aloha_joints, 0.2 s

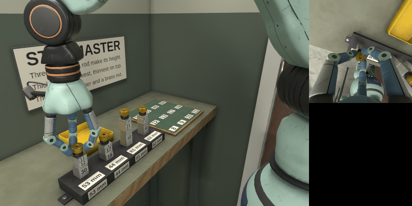R joints -34 19 106 -6 49 135, 377 262 94, -1 0 -100, -14 -99 0, 20, tips 0 -18 146, 18 0 145, -11 15 146. Torso joints 271. Base. Camera 12 482 354, 54 -75 -38, -82 -58 -1
[-0.597, 0.334, 1.843, -0.097, 0.853, 2.364, 0.14, 0.000, -0.018, 0.146, 0.018, 0.000, 0.145, -0.011, 0.015, 0.146, 0.271, 0.000, 0.000, 0.000]

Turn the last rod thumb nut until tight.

[-0.596, 0.330, 1.845, -0.097, 0.853, 2.369, 0.19, 0.000, -0.022, 0.145, 0.021, 0.004, 0.144, -0.017, 0.017, 0.146, 0.271, 0.000, 0.000, 0.000]
